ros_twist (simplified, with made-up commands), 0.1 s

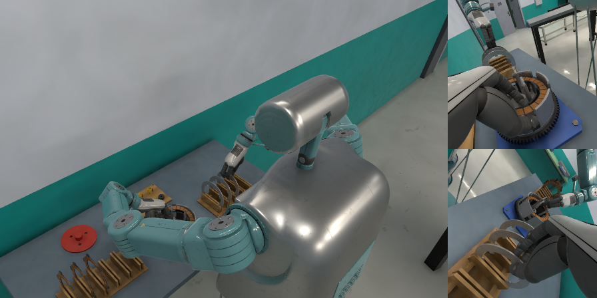R 436 -246 126, 14 0 -99, -7 100 -1, 9, tips 15 34 124, 21 58 125, 4 59 125. L 435 89 84, -41 -9 -91, 7 99 -13, 11, tips 17 -29 124, 15 -65 126, 7 -45 63. Base. Camera -261 653 1142, 50 -61 -62, -72 -69 9

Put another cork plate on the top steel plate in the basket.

right_twist: {linear: {x: 0.000, y: 0.000, z: 0.000}, angular: {x: 0.00, y: 0.00, z: 0.00}}
right_gripper: {position: 0.002}
right_thumb: {thumb_x: 0.000, thumb_y: 0.000, thumb_z: 0.000}
right_index: {index_x: 0.000, index_y: -0.010, index_z: 0.000}
right_middle: {middle_x: 0.000, middle_y: -0.010, middle_z: 0.000}
left_twist: {linear: {x: 0.000, y: 0.000, z: 0.000}, angular: {x: 0.00, y: 0.00, z: 0.00}}
left_gripper: {position: 0.013}
left_thumb: {thumb_x: -0.001, thumb_y: 0.009, thumb_z: 0.001}
left_index: {index_x: 0.000, index_y: 0.000, index_z: 0.000}
left_middle: {middle_x: 0.000, middle_y: 0.000, middle_z: 0.000}
cmd_vel: {linear: {x: 0.000, y: 0.000}, angular: {z: 0.00}}
